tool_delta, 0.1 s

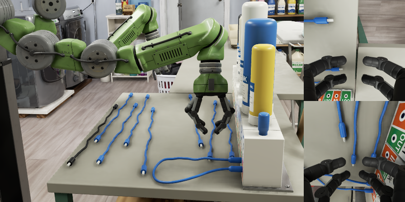R 145 389 989, -3 96 -27, 100 0 -9, 26, tips 18 -21 130, 18 21 130, -18 16 146, -18 -16 146. L 41 373 1604, 29 96 -5, 17 0 99, 26, tips 18 21 131, 18 -21 130, -18 -21 130, -18 21 130. Base. Camera 463, -1 29 96, 100 4 0

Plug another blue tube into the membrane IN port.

R507501499502500510499t500501500i500500501m500500500r500499499 L500500500500500500501t500500500i500500500m500500500r500500500 B500500500
